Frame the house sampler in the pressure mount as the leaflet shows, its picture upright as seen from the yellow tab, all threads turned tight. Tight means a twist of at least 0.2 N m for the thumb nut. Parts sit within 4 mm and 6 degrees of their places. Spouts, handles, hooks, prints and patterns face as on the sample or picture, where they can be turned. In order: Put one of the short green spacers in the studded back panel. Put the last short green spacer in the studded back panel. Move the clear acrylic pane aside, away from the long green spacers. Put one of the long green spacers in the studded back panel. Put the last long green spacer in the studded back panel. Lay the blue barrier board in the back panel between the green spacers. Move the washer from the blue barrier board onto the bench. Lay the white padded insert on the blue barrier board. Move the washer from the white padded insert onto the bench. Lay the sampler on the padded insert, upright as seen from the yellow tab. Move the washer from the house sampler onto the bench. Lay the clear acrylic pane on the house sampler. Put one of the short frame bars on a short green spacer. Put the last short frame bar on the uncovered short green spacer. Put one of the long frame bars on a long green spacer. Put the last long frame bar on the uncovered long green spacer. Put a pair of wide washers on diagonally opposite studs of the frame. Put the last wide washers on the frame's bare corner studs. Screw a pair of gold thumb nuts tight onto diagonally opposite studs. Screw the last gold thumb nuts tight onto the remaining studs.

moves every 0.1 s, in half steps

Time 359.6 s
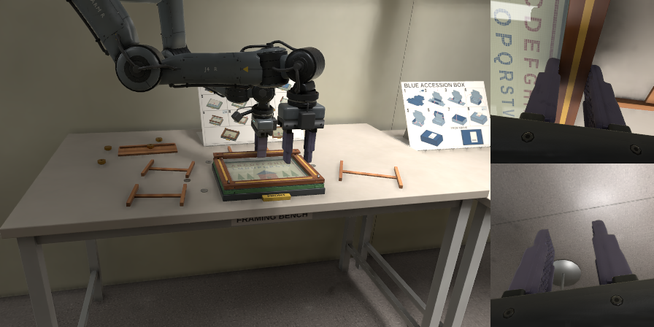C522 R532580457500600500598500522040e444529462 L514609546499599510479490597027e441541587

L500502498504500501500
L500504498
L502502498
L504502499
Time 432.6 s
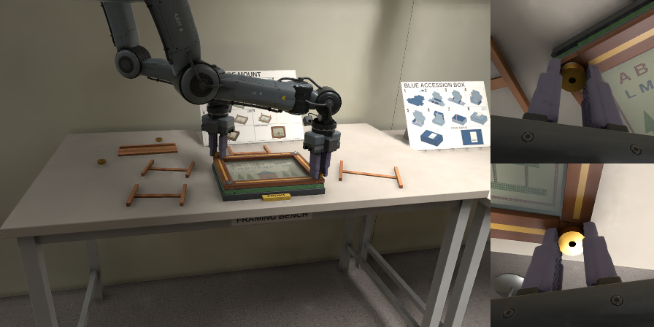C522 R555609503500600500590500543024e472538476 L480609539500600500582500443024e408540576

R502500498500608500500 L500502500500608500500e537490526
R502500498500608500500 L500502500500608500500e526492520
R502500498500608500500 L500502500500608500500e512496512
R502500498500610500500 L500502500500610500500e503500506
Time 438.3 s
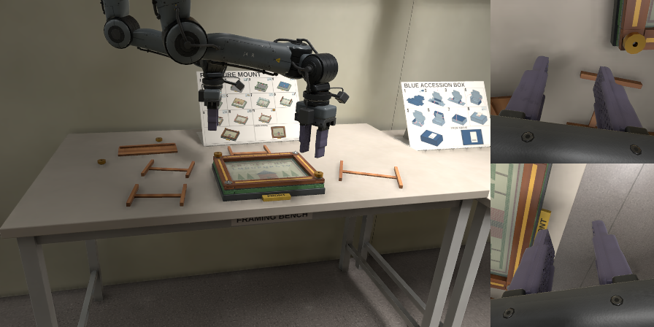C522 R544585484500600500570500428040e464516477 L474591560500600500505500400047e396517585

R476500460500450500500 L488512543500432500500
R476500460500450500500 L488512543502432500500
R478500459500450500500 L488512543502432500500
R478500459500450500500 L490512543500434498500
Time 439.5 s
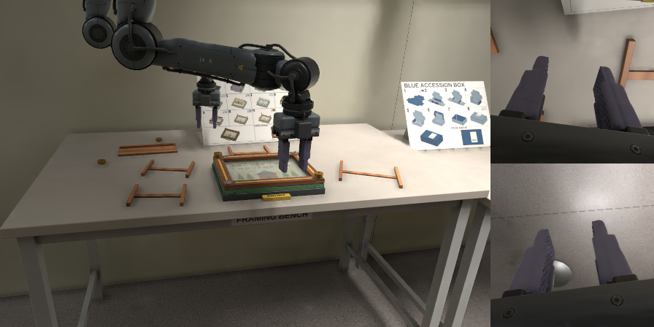C522 R530585457500600500595500531040e442518465 L466599587500600499600500500047e381517576

R491500483500480500500 L495506519502468500500
R495500493500490500500 L498502511500484500500
hold
L500500500500500500500
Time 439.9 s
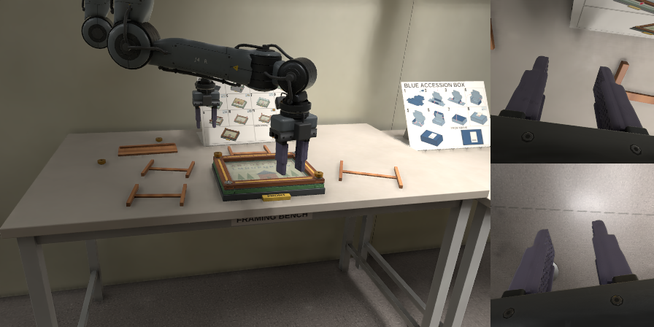C522 R528585454500600500590500544040e440517466 L465600591500600500598500521047e381517575

hold
B499501500
B495506500
B487515500
B478525500
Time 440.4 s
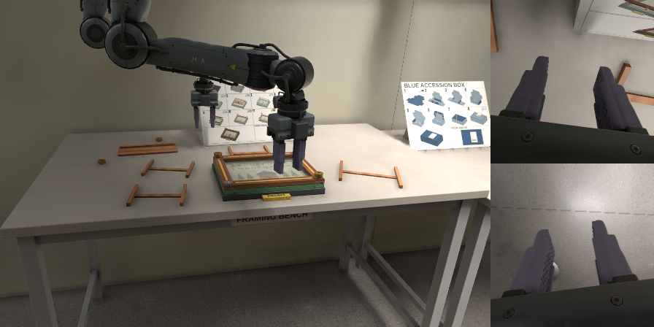C522 R525585455501600500590499544040e437517467 L462600592500600500598500521047e378517576

B470534500
B464541499
B462544499
B462544499
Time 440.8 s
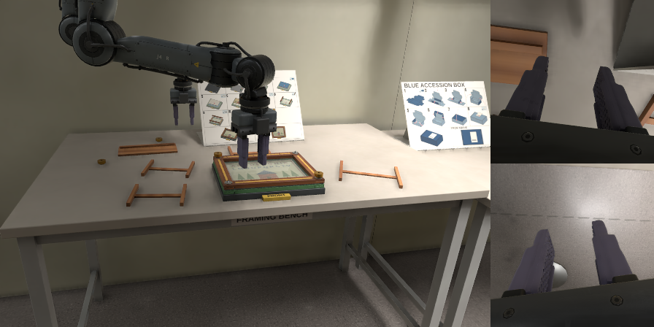C522 R503585464500600500590500544040e415517475 L440600601500600500598500521047e356517585

B463542500
B467537500
B474530500
B482521500
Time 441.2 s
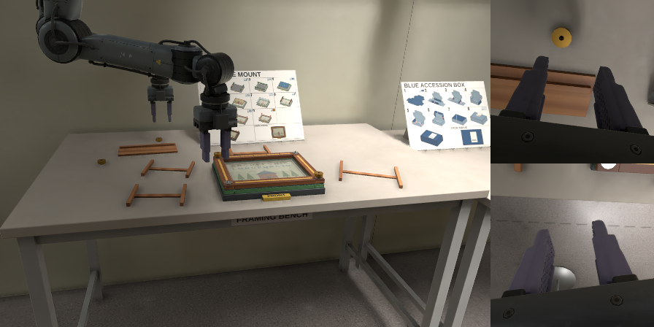C522 R481585472500600500590500544040e394517484 L419600609500600500598500521047e335517593

B491510500
hold
hold
hold
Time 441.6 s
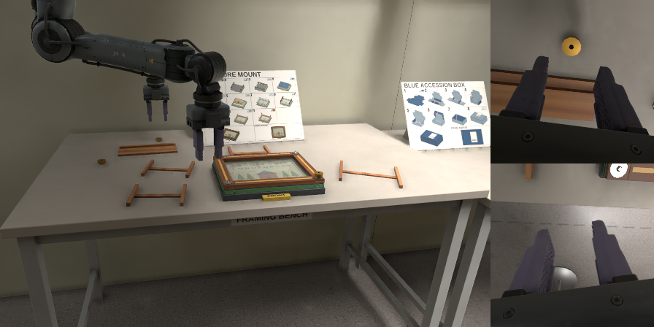C522 R479585473501600500590499544040e391517485 L417600610500600500598500521047e332517594

hold
hold
hold
L500518500
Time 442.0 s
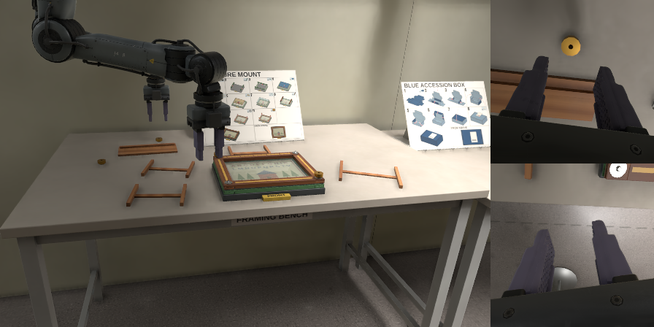C522 R479585473500600500590500544040e391517485 L417600610500600500598500521047e332517594

L498538500
L498556498
L498568498
L500562500
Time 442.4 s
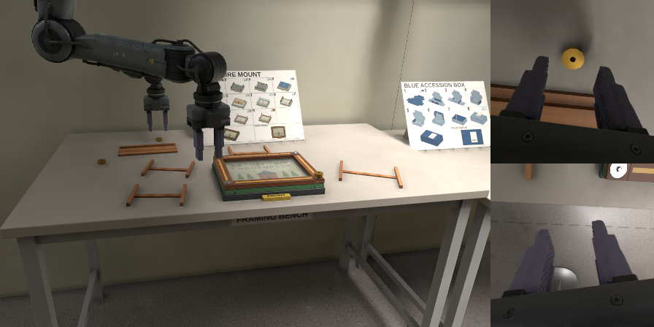C522 R479585473500600500590500544040e391517485 L416612610500600500598500521047e336517598

L500548500
L500534500
L500522500
L500510500
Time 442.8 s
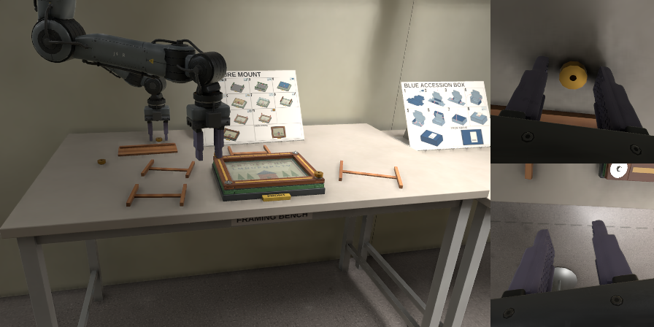C522 R479585473500600500590500544040e391517485 L416620610500600500598500521047e340518599

hold
hold
L500500500500500500460
L500500500500500500460
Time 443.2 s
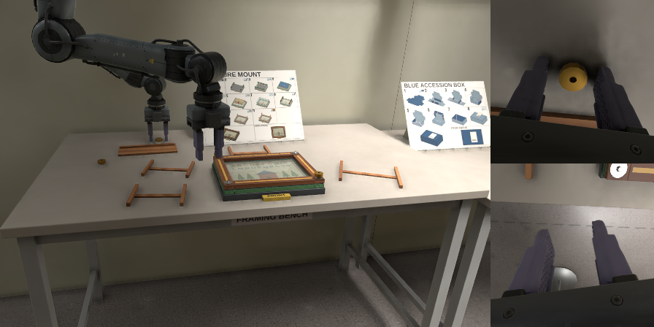C522 R479585473500600500590500544040e391517485 L416621610500600500598500521047e340518599

L500498500500500500460
hold
L500500500500500500466
hold
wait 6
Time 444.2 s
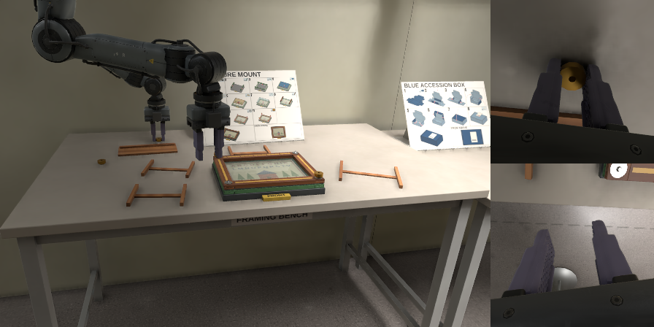C522 R479585473500600500590500544040e391517485 L416620610500600500598500521024e340518599

R489504518500486500507 L500498500
R475508541500468500500 L500494500
R457512567500452500500 L498490502
R448516583500438500500 L500486502
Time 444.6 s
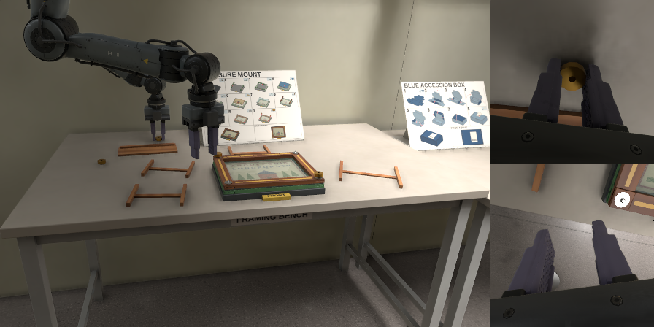C522 R474587482500600500578500563040e385516484 L416619610500600500598500521024e339517599

R446518591500432500500 L500482500
R446516591500430500500 L500478500
R448516591500432500500 L500476500
R446516591500432500500 L500472500
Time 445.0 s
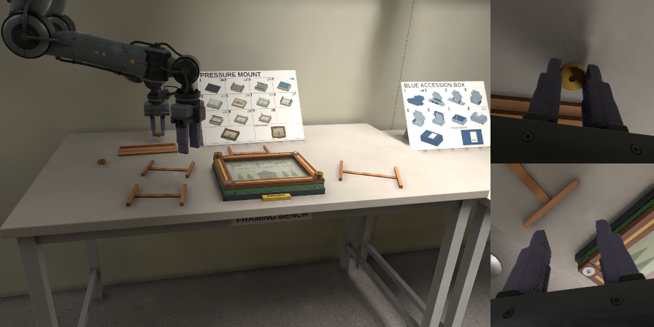C522 R461590502500600500535500594047e377514476 L416614610500600500598500521024e337517599

R446516593502432500500 L500468500
R446518593502432502500 L500468500
R446518593500432502500 L500468500
R446516591500430500500 L502468500
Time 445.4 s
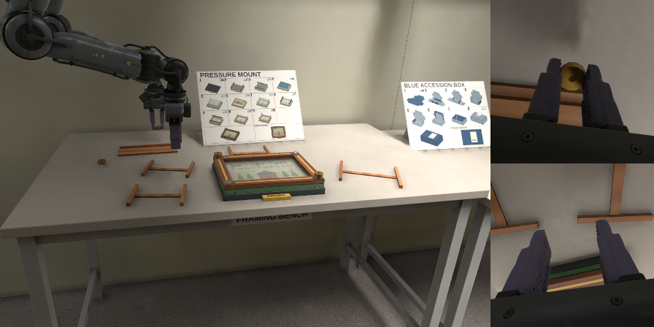C522 R450594520500600500489500599047e381515468 L416608610500600500598500521024e334517597

R446516591502430500500 L502472500
R448516593502432502500 L500476500
R448516593500432502500 L500480500
R451516586500436500500 L500484500
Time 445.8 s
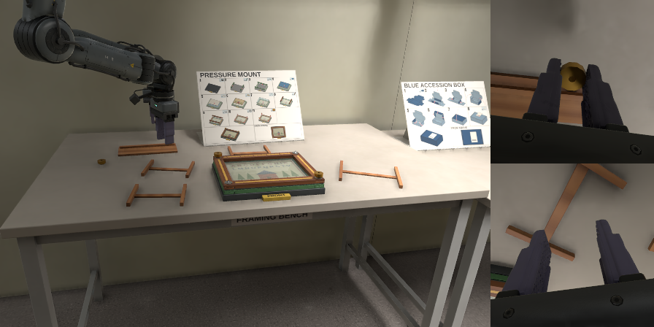C522 R436598543500600500434500575047e392517469 L416602610500600500598500521024e332517595

R461512566500450500500 L500490500
R474508545502466500500 L500494500
R486504525502482502500
hold
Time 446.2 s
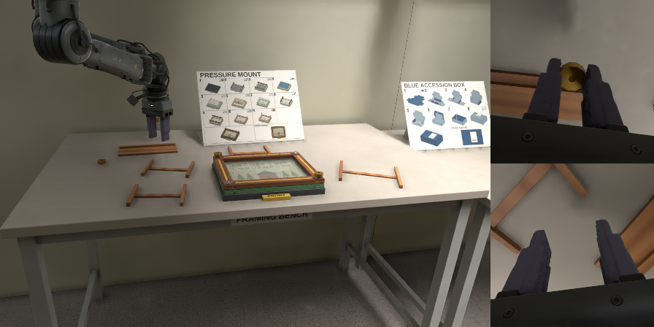C522 R429600554500600500416500554047e398518474 L416600610500600500598500521024e332517595

R500498500500500500500
hold
R502500502 L500498500
hold
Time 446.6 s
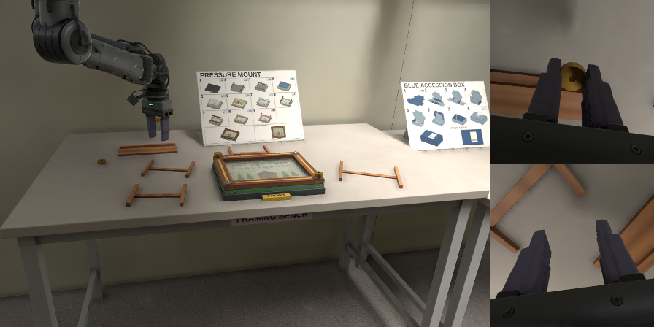C522 R429600554500600500416500554047e398518474 L416600610500600500598500521024e332517595

hold
B493500506
B479501518
L493502497 B464502529
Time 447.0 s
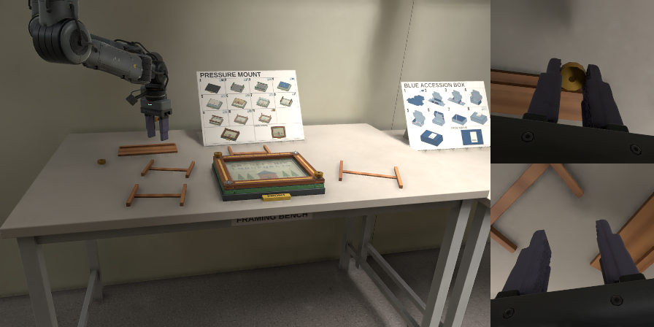C522 R427600554500600500414500552047e396518473 L412600610500600500597500523024e327517592

B453502538
B446502544
B443502547
B445502546
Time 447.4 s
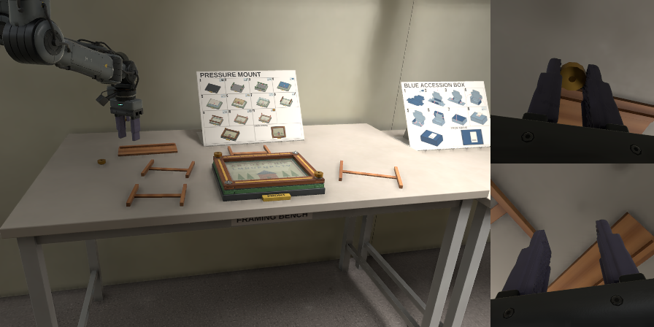C522 R401600552500600500408500540047e382518467 L379600605500600500593500536024e299517577

B450502542
B459502534
B471501524
B486500512
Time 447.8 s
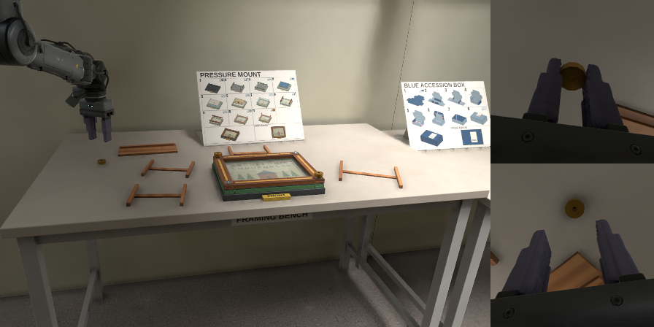C522 R381600547500600500405500530047e372518461 L354600597500600500589500546024e277517561

hold
hold
hold
hold
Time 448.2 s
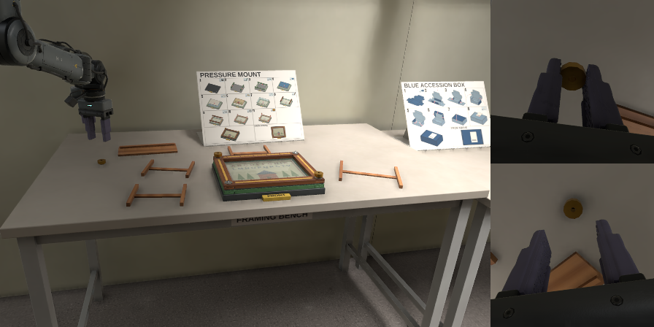C522 R382600547500600500404500529047e372518461 L354600597500600500589500546024e277517560

hold
hold
R500518500
R500538500
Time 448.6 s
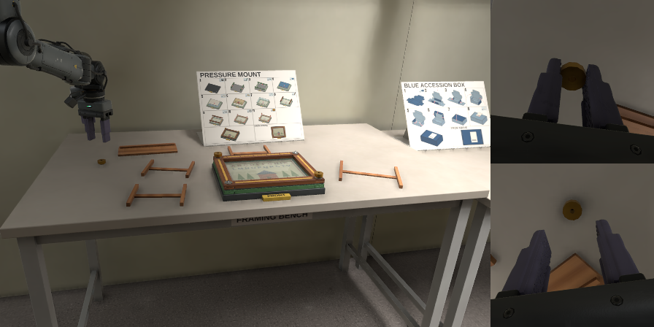C522 R381602547500600500404500529047e372518462 L354600597500600500589500546024e277517560

R500556500
R500566500500502500500
R500562500
R500550500
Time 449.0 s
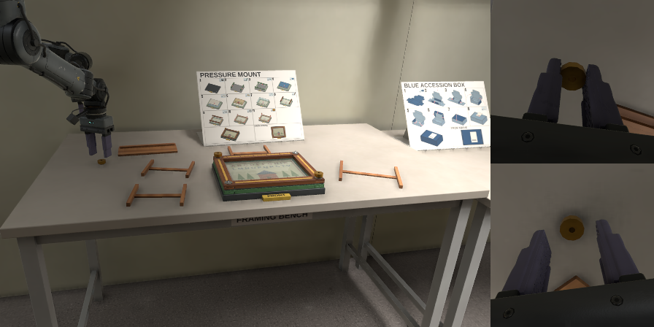C522 R381615547500600500405500530047e373518467 L353600597500600500589500546024e276517560

R502534500
R500520500
R500510500
hold
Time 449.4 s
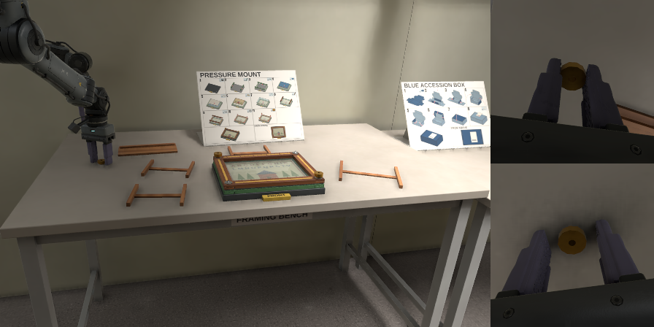C522 R381621547500600500405500530047e373518470 L353600597500600500589500546024e277517560

hold
R500498500500500500460
R500500500500500500460
R500500500500500500460
hold
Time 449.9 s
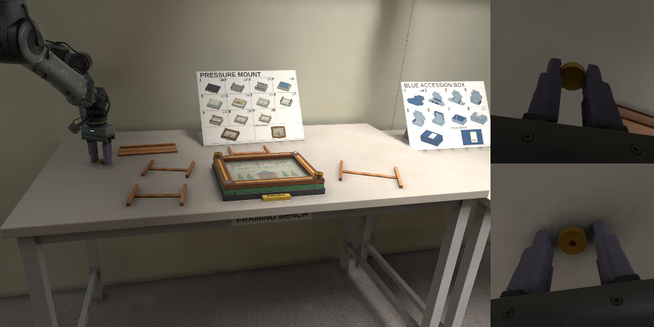C522 R381621547500600500405500530042e373518470 L353600597500600500589500546024e277517560

R500500500500500500460
R500500500500500500472
hold
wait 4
R500482500 L500490500
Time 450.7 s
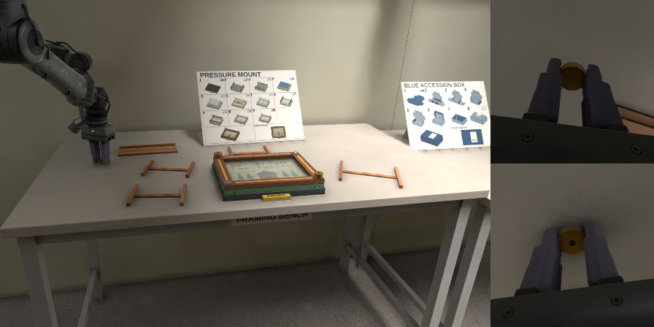C522 R381620547500600500405500530026e373518470 L353600597500600500589500546024e277517560

R500460500 L500478500
R500434500 L500466500
R500412500 L500454500
R500400500 L500444500
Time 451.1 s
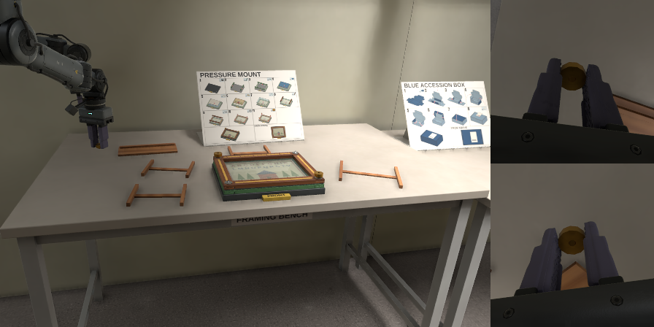C522 R381603547500600500405500530026e372518463 L354591597500600500589500546024e276517557

R500398498 L500438500
R500398500 L500444500
R500404500 L500452500
R500424500 L500464500
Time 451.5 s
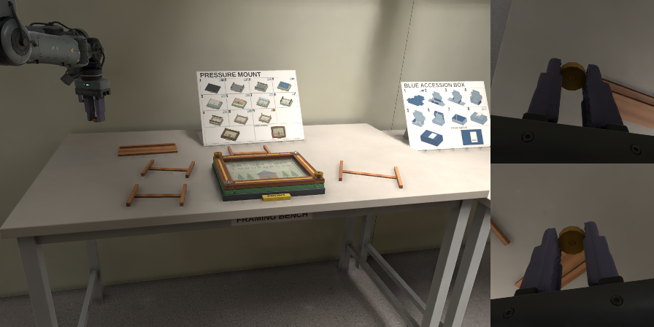C522 R382582547500600500405500530026e372517457 L353579597500600500589500546024e277517551

R498448500 L500476500
R498474500
hold
L500500500
hold
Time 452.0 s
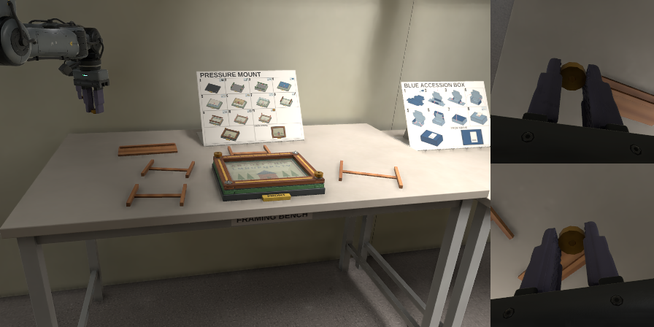C522 R381577547500600500405500530026e372517457 L353577597500600500589500546024e278517550

hold
hold
B503499497
B509496489
B516492479
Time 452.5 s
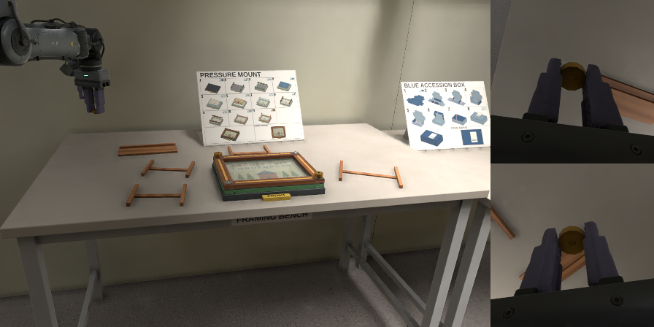C522 R383577547500600500405500532026e373517457 L356577597500600500589500545024e280517551

B525487468
B533482457
B539479447
B545476440
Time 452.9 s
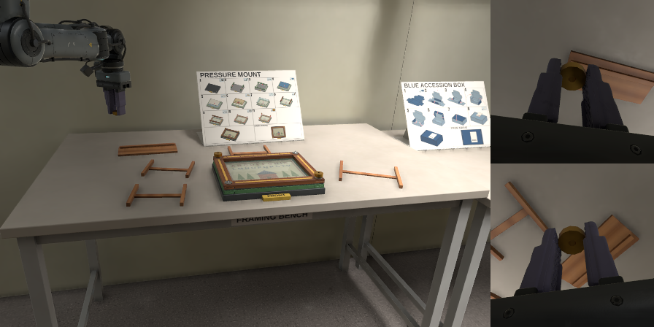C522 R400577543500600500409500541026e381517455 L378577597500600500594500535024e302517560

B550472434
B553470429
B555469426
B556468424
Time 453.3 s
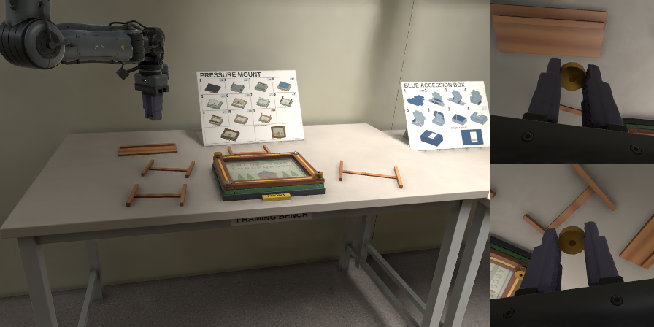C522 R435577530500600500422500562026e394517449 L427577587500600500599500512024e340517569

B556468424
B554469426
B551470430
B548473436
